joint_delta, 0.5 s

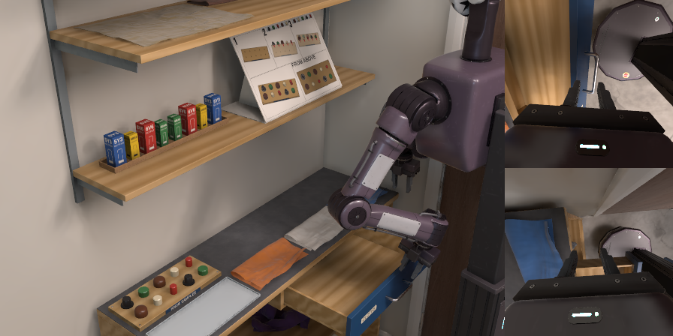R joints -10 11 -17 104 12 -92 84, 391 -205 906, 3 -12 -99, -98 -21 0, 43. L joints 12 34 -115 105 54 -70 -19, 114 85 824, 26 5 -97, -95 -19 -26, 33. Torso joints 915. Base. Camera -798 1399 1966, 71 -54 -45, -62 -79 -1

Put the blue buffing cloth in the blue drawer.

R499500500501500500500500 L347555846606209447489504 B500500500
